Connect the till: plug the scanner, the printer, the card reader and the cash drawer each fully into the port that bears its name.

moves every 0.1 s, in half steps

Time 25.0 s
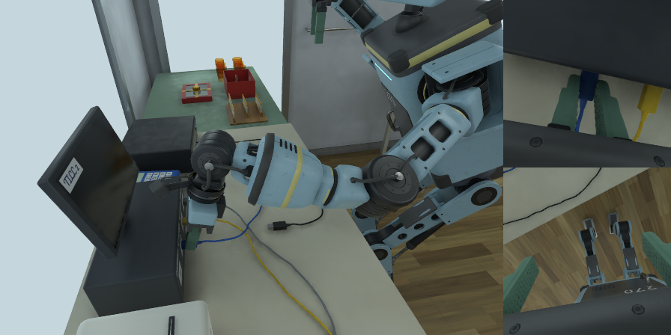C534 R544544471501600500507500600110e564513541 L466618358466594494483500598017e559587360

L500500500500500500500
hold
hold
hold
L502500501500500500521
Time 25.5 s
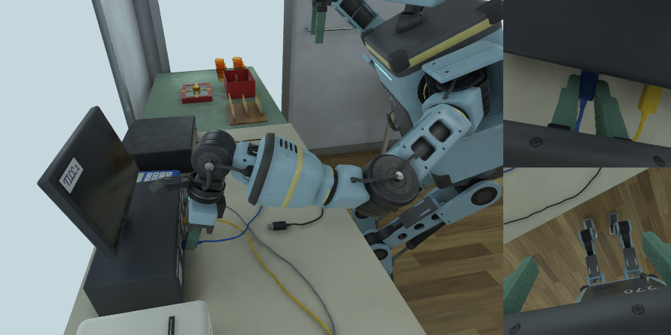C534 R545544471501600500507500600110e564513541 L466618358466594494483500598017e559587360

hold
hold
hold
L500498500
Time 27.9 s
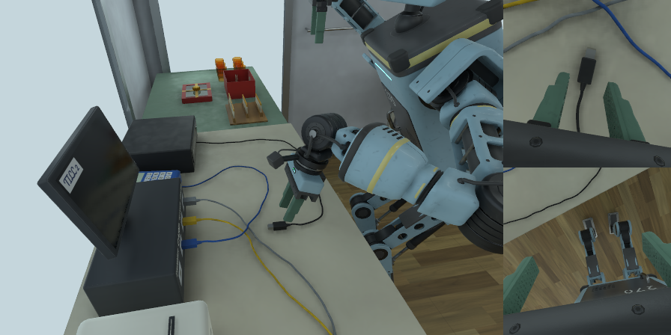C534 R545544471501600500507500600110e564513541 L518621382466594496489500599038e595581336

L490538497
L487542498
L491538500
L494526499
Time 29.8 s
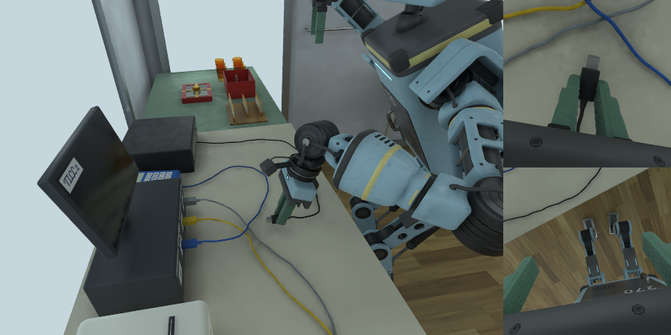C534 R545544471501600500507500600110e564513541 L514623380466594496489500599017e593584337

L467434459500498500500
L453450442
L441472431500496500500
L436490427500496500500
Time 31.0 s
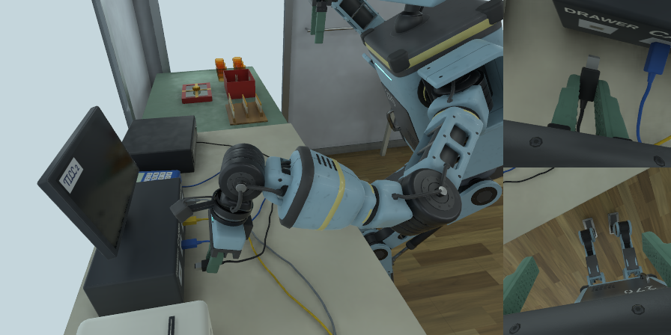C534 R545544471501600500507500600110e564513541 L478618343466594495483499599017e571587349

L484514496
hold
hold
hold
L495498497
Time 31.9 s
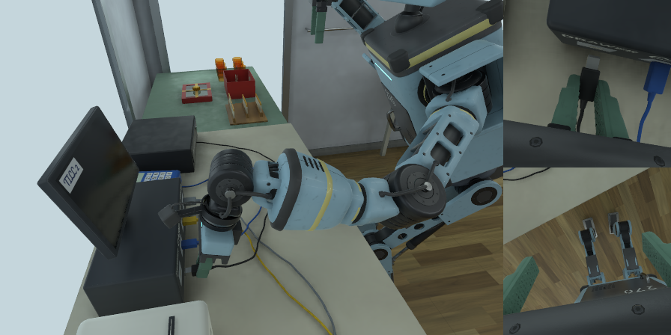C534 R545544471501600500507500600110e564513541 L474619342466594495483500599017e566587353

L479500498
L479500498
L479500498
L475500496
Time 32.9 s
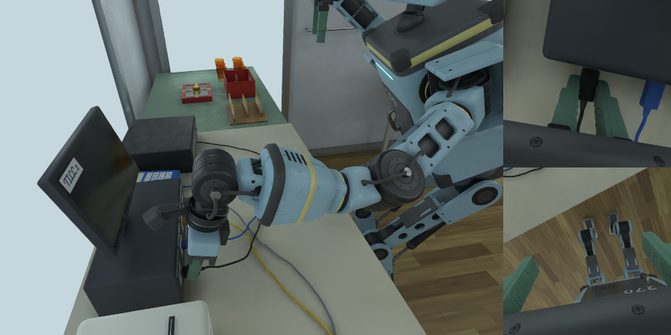C534 R546544471500600500507500600110e564513541 L469619341470595495483500599017e559584359

L472502497496500512500
L470502498497500514500
L470502498497500514500
hold
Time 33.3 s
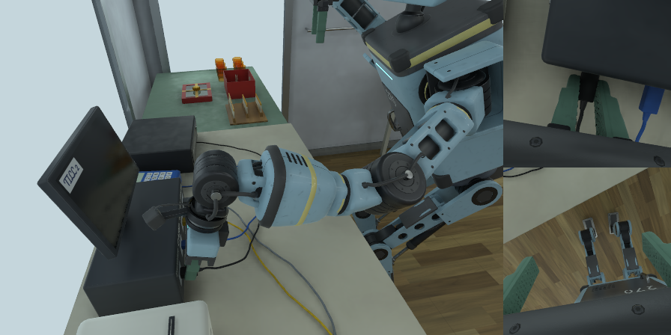C534 R545544471500600500507500600110e564513541 L468619341467594494483500599017e560585358

L476502499499500511500
hold
hold
L484500501499500506500
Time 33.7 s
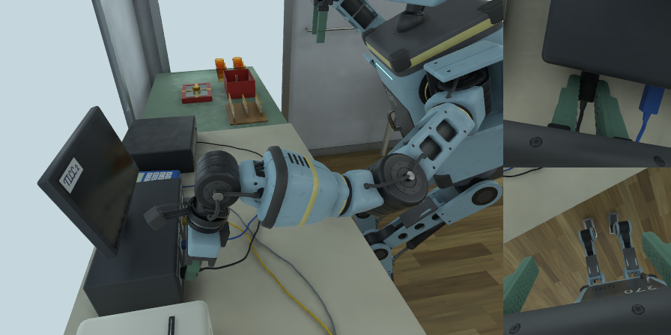C534 R545544471500600500507500600110e564513541 L468619341466594494483500599017e560585358

L490500502498500504500
L496500503500500500500
L503498504
L503498504
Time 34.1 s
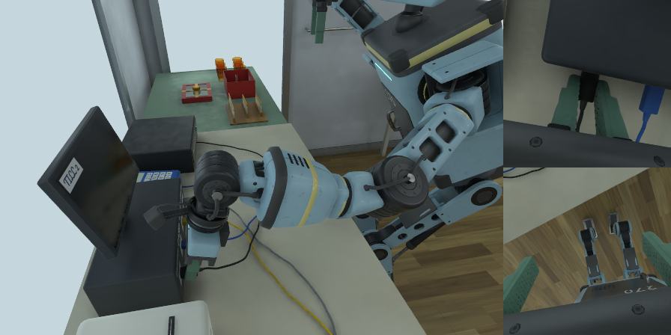C534 R544544471501600500507500600110e564513541 L468619341466594494483501599017e561585357

hold
hold
L502498501500500500500
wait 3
L503498499500500500533
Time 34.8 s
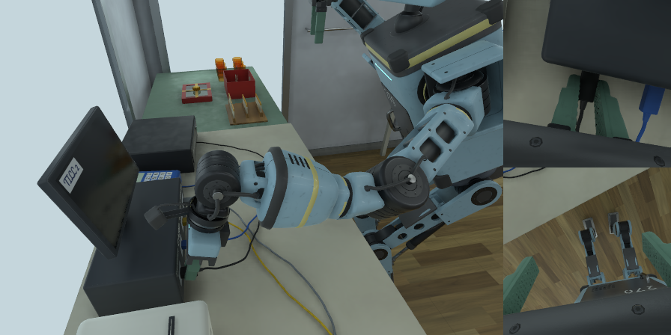C534 R544544471501600500507500600110e564513541 L468619341466594493483501599017e561585357

hold
hold
hold
hold
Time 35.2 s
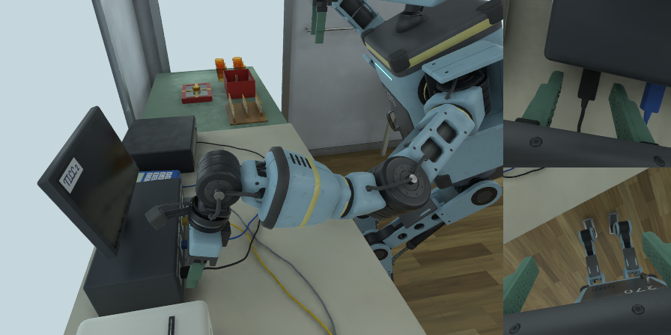C534 R545544471501600500507500600110e564513541 L469619341466594493483501598050e561585357

hold
L504494502
L509478505501500498500
L520458506
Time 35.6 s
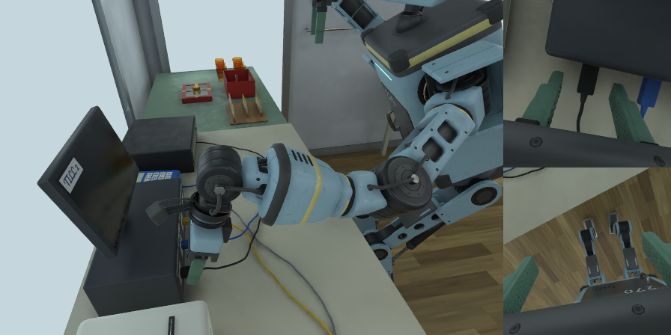C534 R545544471501600500507500600110e564513541 L470615341466594494483500598050e562585356

L535436507
L552424509
L566422511
L575426511
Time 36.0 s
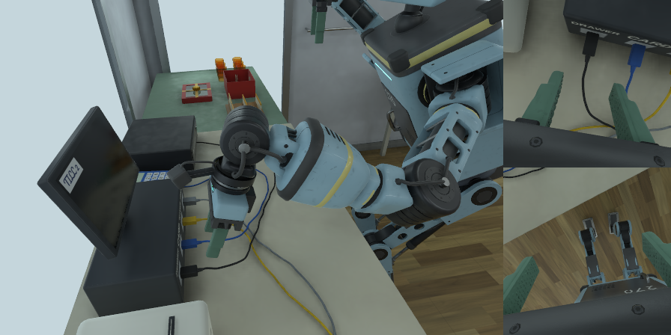C534 R545544471501600500507500600110e564513541 L482600344466594493483501598050e569582349

L575432511
L567440510
L552456509
L533472506
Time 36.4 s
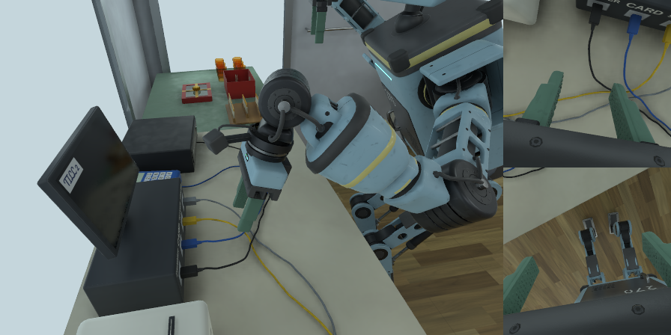C534 R545544471501600500507500600110e564513541 L494589345466594493483501599050e577579343

L514488503
hold
hold
hold
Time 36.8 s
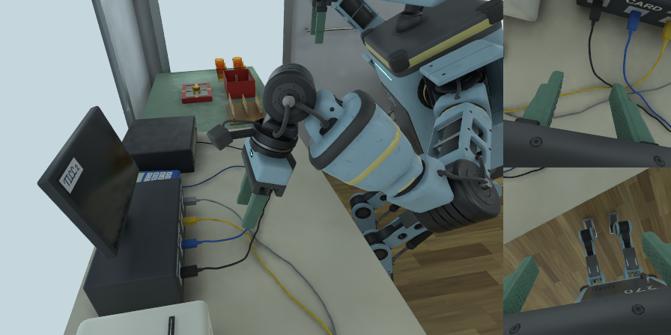C534 R545544471501600500507500600110e564513541 L496587346466594494483501599050e578579342

hold
hold
hold
hold
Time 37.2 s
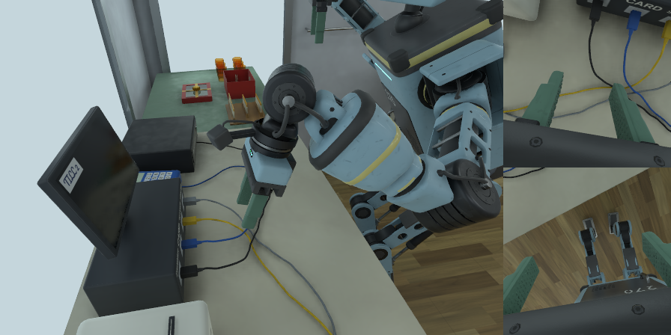C534 R545544471501600500507500600110e564513541 L496587346467594494483501599050e578579342

hold
hold
hold
hold
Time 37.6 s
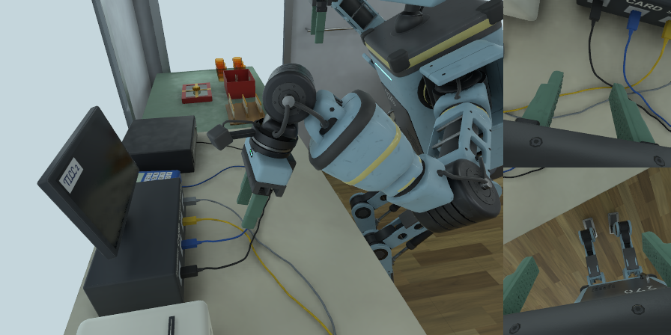C534 R545544471501600500507500600110e564513541 L496587346467594494483501599050e578579342

done
